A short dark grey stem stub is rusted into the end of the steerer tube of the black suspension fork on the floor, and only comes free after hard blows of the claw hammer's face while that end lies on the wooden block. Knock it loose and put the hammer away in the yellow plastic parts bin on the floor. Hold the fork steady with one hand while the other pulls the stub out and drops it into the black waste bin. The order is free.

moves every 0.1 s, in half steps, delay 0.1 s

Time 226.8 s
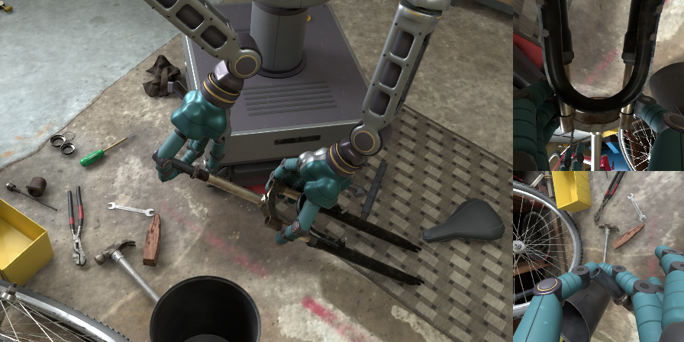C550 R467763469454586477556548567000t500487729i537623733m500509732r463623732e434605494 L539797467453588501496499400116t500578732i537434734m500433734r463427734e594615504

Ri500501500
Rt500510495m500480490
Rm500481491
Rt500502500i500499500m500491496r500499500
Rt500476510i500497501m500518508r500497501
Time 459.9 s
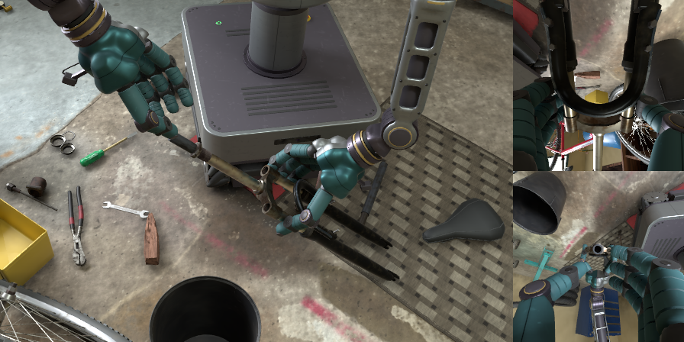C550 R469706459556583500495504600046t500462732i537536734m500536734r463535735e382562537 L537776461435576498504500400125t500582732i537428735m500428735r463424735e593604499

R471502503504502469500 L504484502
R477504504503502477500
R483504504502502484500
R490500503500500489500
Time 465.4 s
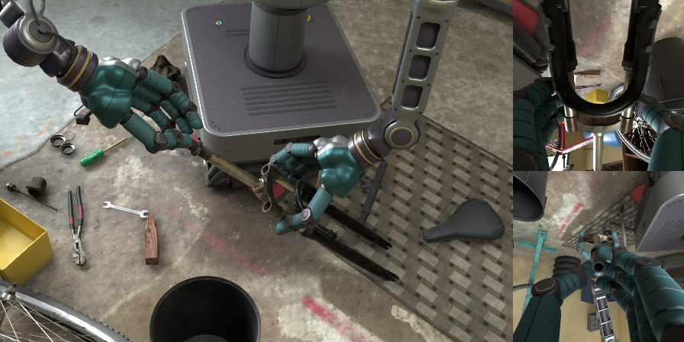C550 R476719459575566502497500600007t500481731i537509734m500515735r463506732e384594543 L537776462434575498503500400125t500582732i537428735m500428735r463423735e593604498

R488488502t500515493m500488495
R487488501t500516494i500490496m500488495r500497499
R489488500i500489495
hold
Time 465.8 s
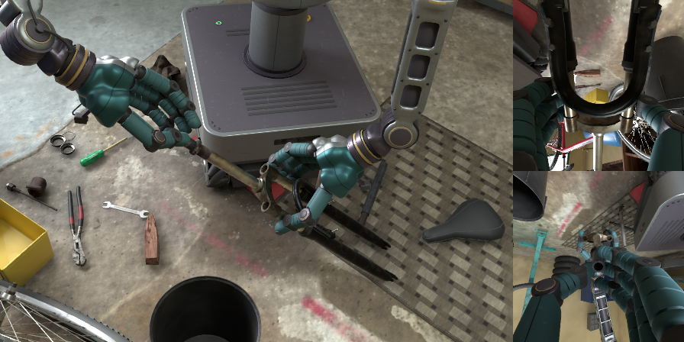C550 R475718459576565503497500600005t500482731i537508734m500515734r463503731e383594544 L536775462434575498503499400125t500582732i537428735m500428735r463423735e593603498

hold
hold
R491492501
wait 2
R489488500
R485486500
R483484499
R481484499
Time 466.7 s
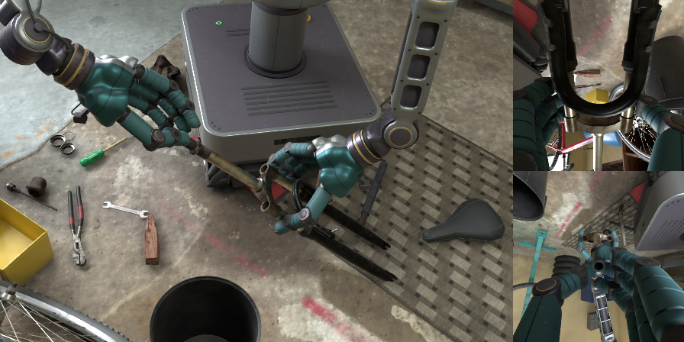C550 R475717459576565503497500600004t500482731i537509734m500514734r463502731e383594544 L536775462434575498503499400125t500582732i537428735m500428735r463423735e593603498

R481482499
R480482501
R483484499t500514494i500487494m500489495
hold
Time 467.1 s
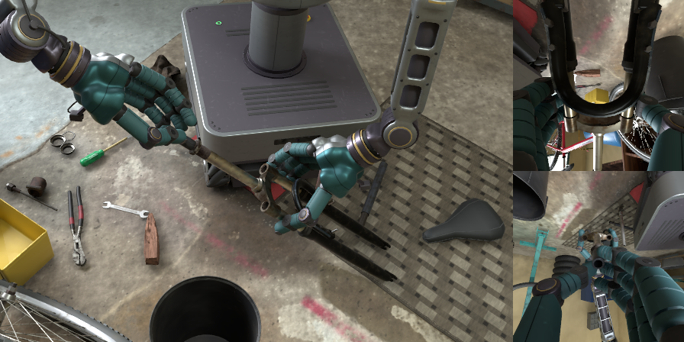C550 R473716459576565502497500600003t500482731i537509735m500514734r463502731e383593545 L536775462434575498503499400125t500582732i537428735m500428735r463423735e593603498

hold
hold
hold
R494494500
R500498500
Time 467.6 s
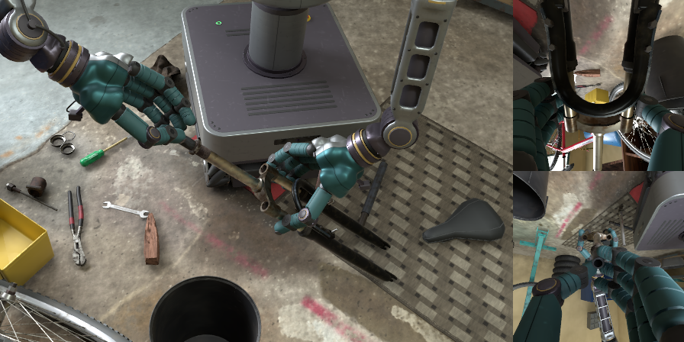C550 R473716459576565503497500600003t500482731i537509735m500513734r463502731e383593545 L536775461434575498503499400125t500582732i537428735m500428735r463423735e593603498

R502500501
R502500501t500510496i500490496m500492497
R500498500t500503499i500497499m500497499
R500496500t500499500i500501500m500501500r500501500
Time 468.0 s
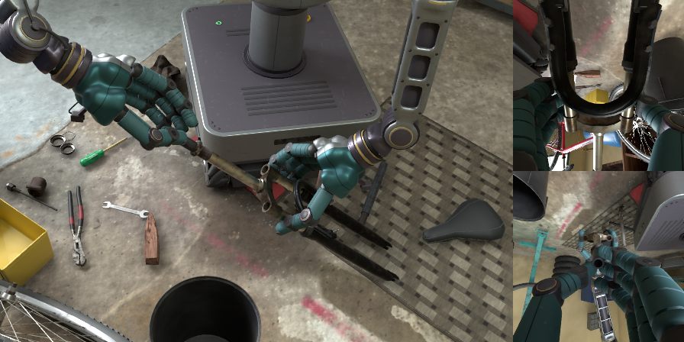C550 R474717459576566502497500600003t500482731i537509735m500513734r463502731e383593544 L537776462434575498503500400125t500582732i537428735m500428735r463423735e593604498

Rt500499500i500501500m500501500r500502500
Rt500498500i500502500m500502500r500503500
Rt500498499i500502499m500502499r500503500
Rt500494499i500508499m500506499r500509501
Rt500487500i500511499m500512500r500519503
Rt500482500i500521500m500514500r500520503
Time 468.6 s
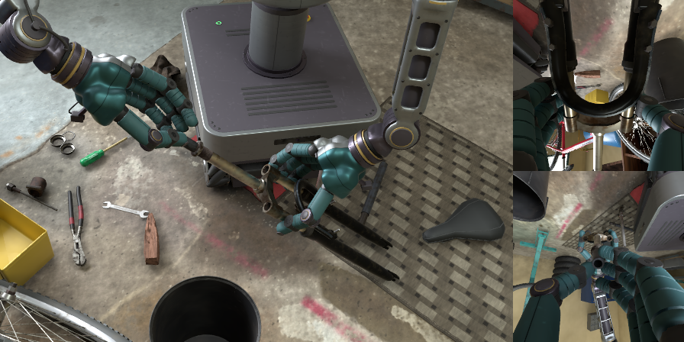C550 R474717459575566502497500600011t500478731i537513734m500517734r463506731e383593544 L537776462434575498503500400125t500582732i537428735m500428735r463423735e593604499

Rt500486501i500515501m500511501r500518503
Rt500496500m500505500r500511501
Rt500503500i500502500
R499492502t500499500i500504500m500505500r500507500
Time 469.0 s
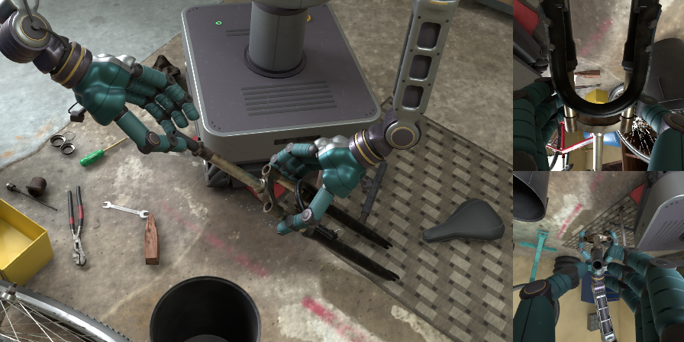C550 R474717459575566502497500600040t500462732i537531735m500531734r463528734e383593544 L537776461434575498503500400125t500582732i537428735m500428735r463423735e594604498

R484480502i500505500r500506500
R464464503
R452452502i500502500
R452448502
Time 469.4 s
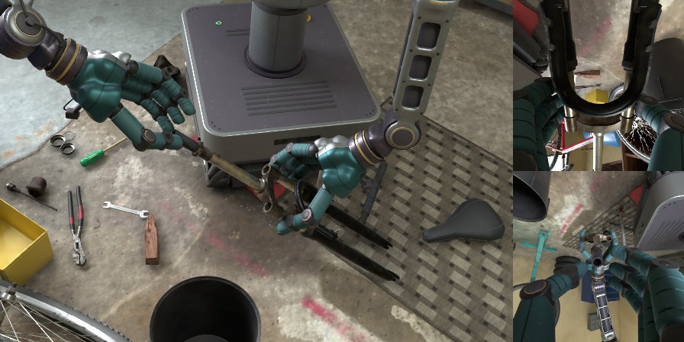C550 R470714459575566502497500600045t500462732i537535735m500535734r463535734e382590546 L537776462434575498503500400125t500582732i537429735m500428735r463423735e594604498

R458456502
R466466503
R482478501
hold
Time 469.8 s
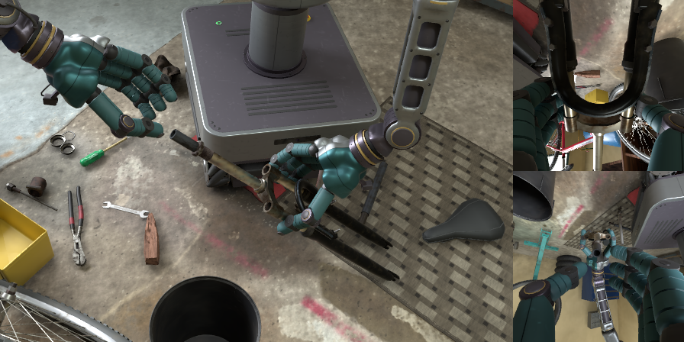C550 R462706459575566502497501600046t500462732i537536735m500536734r463535734e379585549 L537776462434575498503500400125t500582732i537429735m500428735r463424735e594604499

hold
hold
hold
Rt500505501i500499501m500499502r500499502
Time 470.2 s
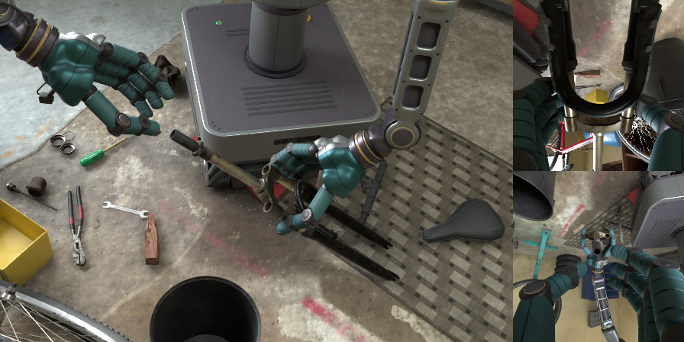C550 R461705459575566502497500600046t500462732i537536735m500536734r463535734e379584549 L537776462434575498503500400125t500582732i537429735m500428735r463424735e594604498

Rt500526503i500494507m500490504r500490504
Rt500559498i500486511m500491512r500491512
Rt500586482i500483511m500482512r500483512
Rt500577475i500483506m500485508r500485508
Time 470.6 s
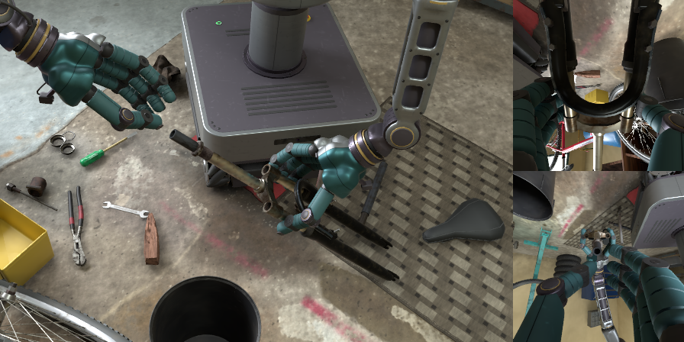C550 R461705459575566502497500600008t500494735i537530744m500530744r463530743e379584549 L537776462434575498503500400125t500582732i537429735m500428735r463423735e594604498

Rt500554475i500489502m500486502
Rt500539475i500492500r500495501
Rt500524484i500479494m500463495r500482495
Rt500518484i500416438m500388440r500413437
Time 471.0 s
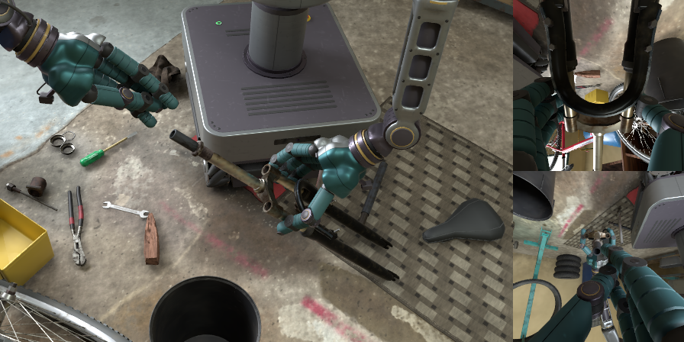C550 R461705459575566502497500600000t500531730i537516748m500549752r463518749e379584549 L537776462434575498503500400125t500582732i537429735m500428735r463423735e594604498

Rt500498490i500411341m500374341r500407337
Rt500486484i500482304m500435286r500488294
Rt500489484i500545348m500459284r500556341
Rt500496486i500558432m500470287
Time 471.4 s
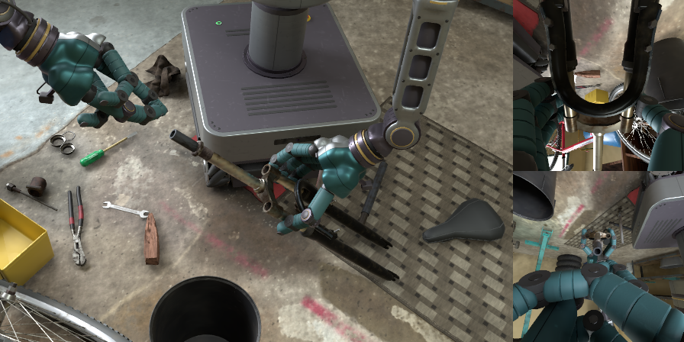C550 R460705459575566501498501600000t500503731i537434577m500518745r463432573e379584549 L537776462434575498503500400125t500582732i537429735m500428735r463423735e594604498

Rt500506487i500547460m500483292r500559459
Rt500511489
Rt500517487m500494296
Rt500507495i500531469m500479304r500543465
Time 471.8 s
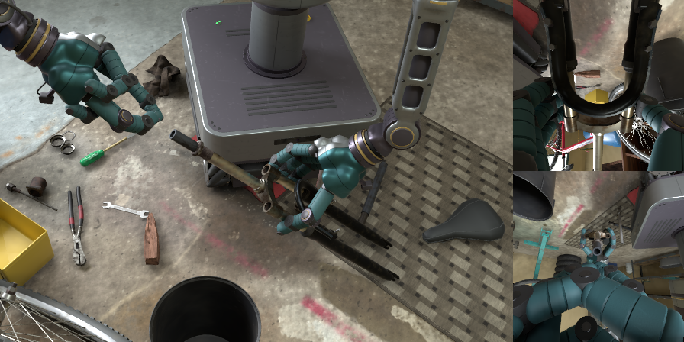C550 R461705459575566502497500600000t500482724i537434575m500498738r463432571e379584549 L537776462434575498503500400125t500582732i537429735m500428735r463423735e594604498

Rt500487508i500501515m500442353r500505503
Rt500443516i500506591m500438426r500500574
Rt500423514i500569653m500493486r500547643
Rt500414510i500670645m500583514r500640661
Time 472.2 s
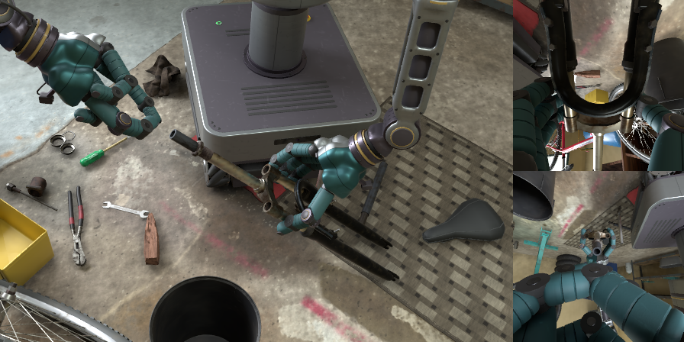C550 R461705459575566502497500600000t500451733i537428622m500470718r463427605e379584549 L537776462434575498503500400125t500582732i537429735m500428735r463423735e594604498

Rt500443493m500652544r500674603
Rt500466491i500616516m500628519
Rt500484495i500543494m500564493
Rt500495498i500525492m500522494r500534491
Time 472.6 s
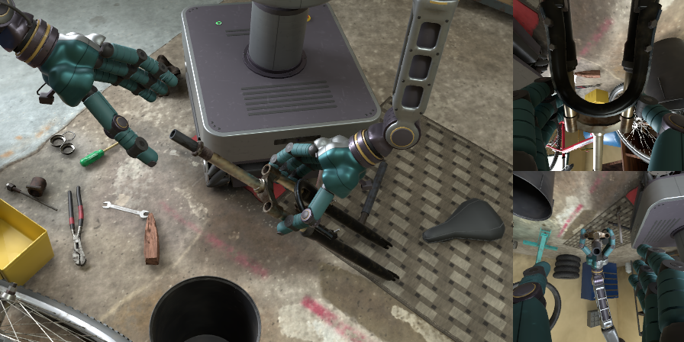C550 R461705459575566503497500600191t500379732i537596741m500599743r463592742e379584549 L537776462434575498503500400125t500582732i537429735m500428735r463423735e594604498

Rt500506500i500509494m500509493r500511494
R504500502t500514501i500499496m500499495r500500496
R504502502t500512499i500492498m500497495
R506504502t500513499i500489499m500496497r500490499
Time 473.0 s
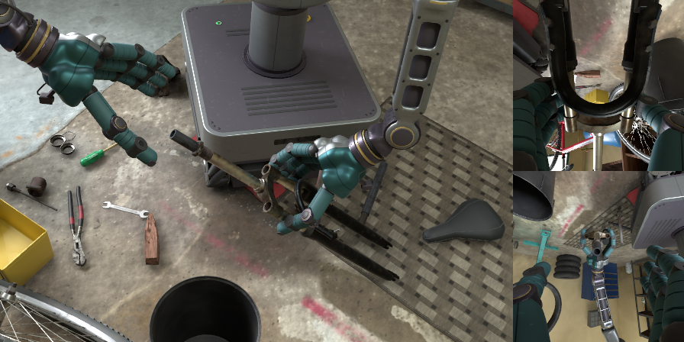C550 R461705459575566502497500600194t500386732i537606735m500608737r463605735e379584549 L537776462434575498503500400125t500582732i537429735m500428735r463423735e594604498

R504502502t500510500i500489500m500493499r500490500
R504504502t500508500i500488500m500491500r500489500
R504504502t500507500i500488500m500489500r500489500
R506504502t500507500i500488500m500490500r500489500
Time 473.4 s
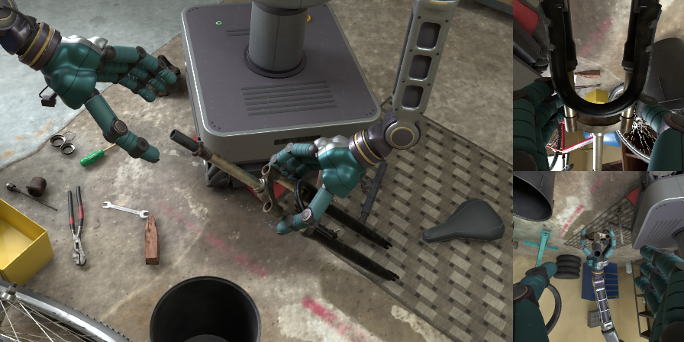C550 R461707459575566502497500600173t500398732i537593735m500599735r463593735e379586548 L537776462434575498503500400125t500582732i537429735m500428735r463423735e594604498

R506504502t500508500i500488500m500489500r500489500
R506506502t500508500i500488500m500489500r500489500
R506508502t500509500i500488500m500489500r500489500
R508508501t500509500i500488500m500489500r500489500
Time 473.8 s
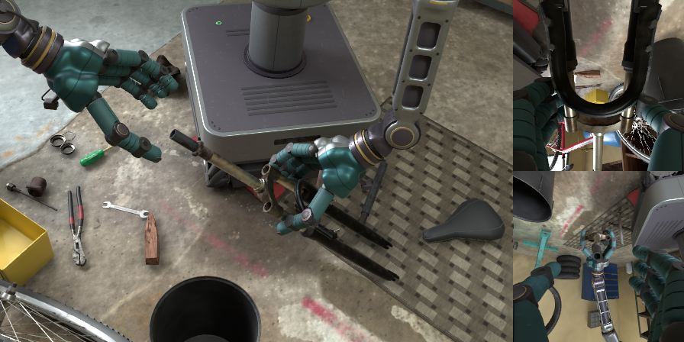C550 R462709459575566502497500600151t500407732i537578734m500586735r463579735e380587548 L537776462434575498503500400125t500582732i537429735m500428735r463423735e594604498

R508508501t500510500i500488500m500489500r500488500
R508508501t500510500i500488500m500489500r500488500
R506508502t500511500i500488500m500489500r500488500
R507510503t500511500i500488500m500488500r500488500
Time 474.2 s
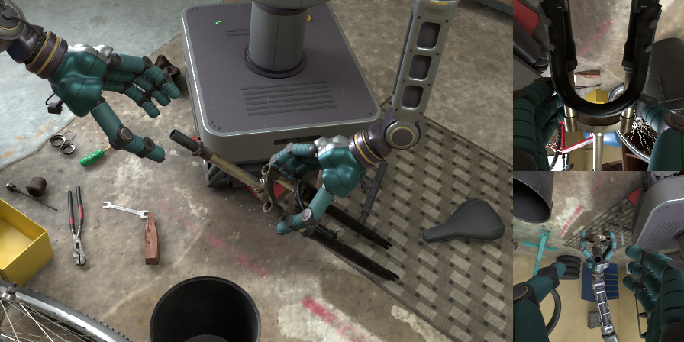C550 R464712459575566502497500600127t500417732i537564734m500573735r463566735e381589547 L537776462434575498503500400125t500582732i537429735m500428735r463423735e594604498

R507510503t500511500i500488500m500488500r500488500
R510510502t500511500i500488500m500488500r500488500
R508508501t500511500i500488500m500488500r500488500
R510508502t500512500i500488500m500488500r500488500
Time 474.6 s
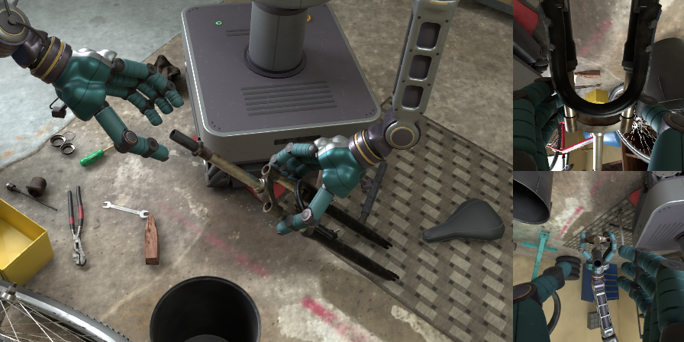C550 R465714459575566502497500600101t500430732i537549735m500559735r463551735e381591547 L537776462434575498503500400125t500582732i537429735m500428735r463423735e594604498

R508506501t500512500i500488500m500488500r500487500
R510506502t500512500i500490500m500488500r500488500
R508504501t500512500i500495500m500487500r500494500
R510504502t500512500i500497500m500488500r500495500
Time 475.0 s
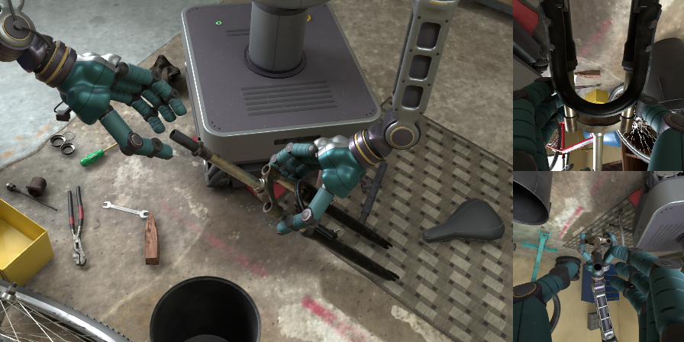C550 R467717459575566502497500600073t500443732i537536734m500544735r463537735e382593546 L537776462434575498503500400125t500582732i537429735m500428735r463423735e594604498

R510504502t500512500m500494500r500498500
R510504502t500512500m500495500
R510504502t500512500
R510502502t500504499i500497500m500496499r500497499
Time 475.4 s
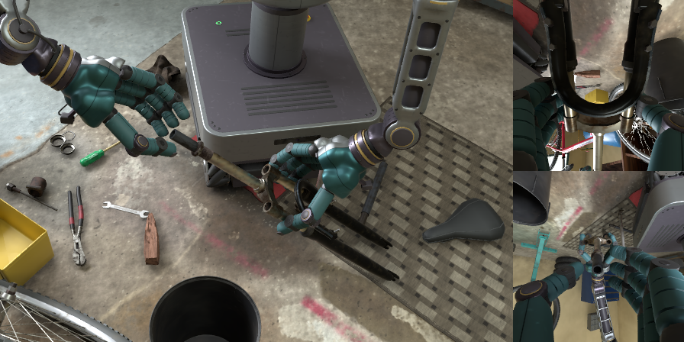C550 R469719459575566502497500600051t500456732i537534734m500535735r463534735e383594545 L537776462434575498503500400125t500582732i537429735m500428735r463423735e594604498

R510502502t500502500i500499500m500499500r500499500
R510502502t500501500
R510504502t500507498i500498499m500498499r500498499
R507502503t500502500i500501500m500501500r500501500
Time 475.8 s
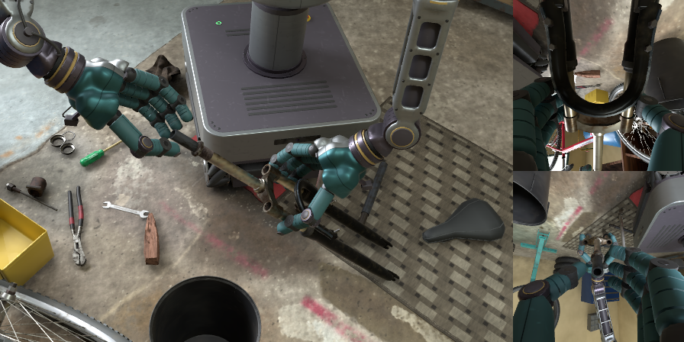C550 R470720459575566502497500600045t500460732i537533734m500533735r463533735e383595545 L537776462434575498503500400125t500582732i537429735m500428735r463423735e594604498

R506502502t500502500i500499500m500499500r500499500
R506502502i500502501m500501501r500502501
R508502501m500501500r500501500
R508500501i500501500
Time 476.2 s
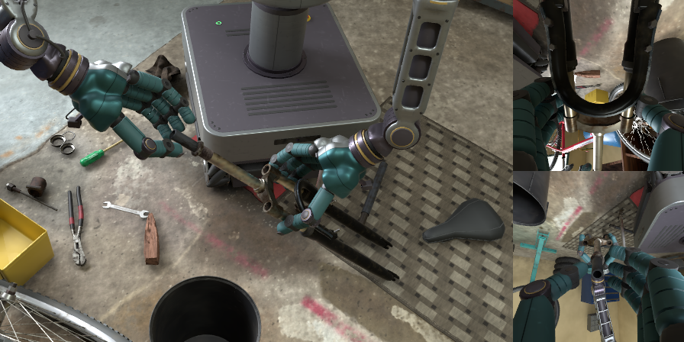C550 R472722459575566502497500600042t500463731i537533735m500533735r463533735e384596544 L537776462434575498503500400125t500582732i537429735m500428735r463423735e594604498

R507500503
R507500503
R506500502
R506500502
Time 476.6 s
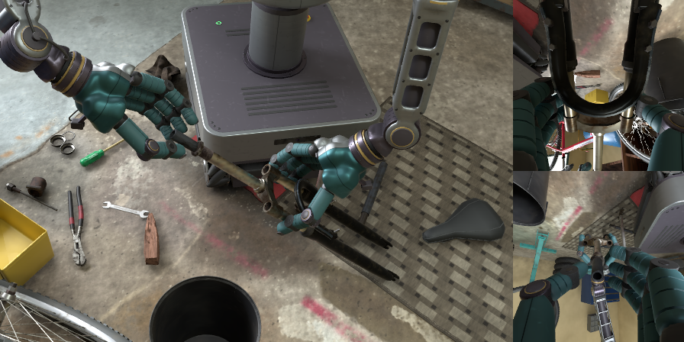C550 R473722459575566502497500600042t500463732i537533734m500534734r463534734e384597544 L537776462434575498503500400125t500582732i537429735m500428735r463423735e594604498

R506500502
R506500502
R506500502
hold
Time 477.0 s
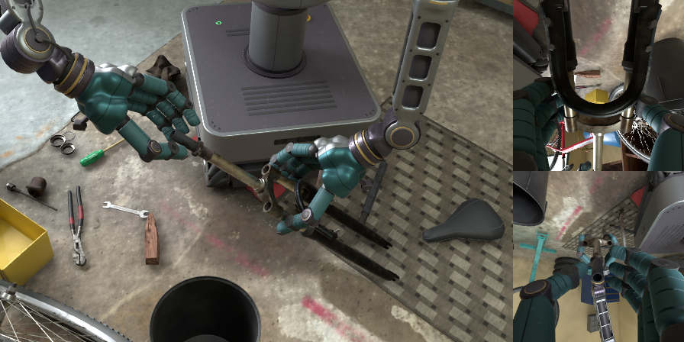C550 R474723459575566502497500600042t500463732i537533734m500534734r463534734e385598544 L537776462434575498503500400125t500582732i537429735m500428735r463423735e594604498

R504498502
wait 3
Rt500504500i500495500m500495500r500496500
hold
Rt500504500r500496500
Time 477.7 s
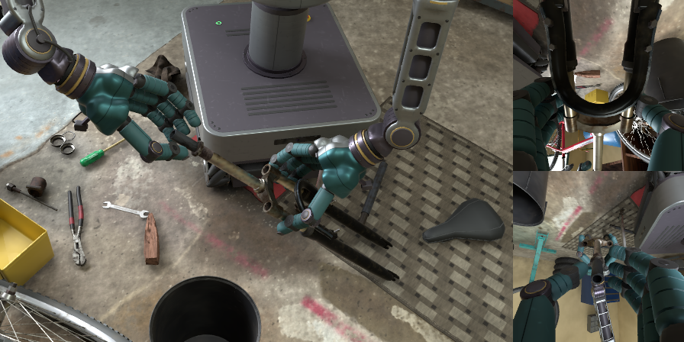C550 R474724459575566502497500600039t500465732i537532734m500532734r463532734e385598543 L537776462434575498503500400125t500582732i537429735m500428735r463423735e594604498

Rt500504500i500495500m500495500r500496500
Rt500504500i500495500m500495500r500496500
Rt500504500r500496500
Rt500504500i500495500m500495500r500496500
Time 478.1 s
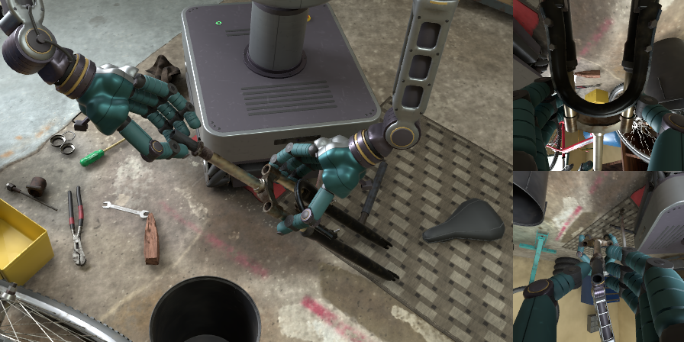C550 R474724459575566502497500600028t500469731i537526734m500526734r463527734e385598543 L537776462434575498503500400125t500582732i537429735m500428735r463423735e594604498

Rt500504500i500495500m500495500r500496500
Rt500504500i500495500m500495500r500496500
Rt500499500i500495500m500495500r500496500
Ri500495500m500501500r500496500
